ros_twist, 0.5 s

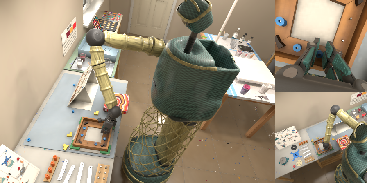R 516 84 859, 22 -6 -97, -26 -96 0, 18. Base. Camera 626 905 2067, -25 -69 -68, -97 19 16

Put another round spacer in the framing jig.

twist: {linear: {x: 0.000, y: 0.000, z: -0.007}, angular: {x: 0.00, y: 0.00, z: 0.00}}
gripper: {position: 0.029}
cmd_vel: {linear: {x: 0.000, y: 0.000}, angular: {z: 0.000}}
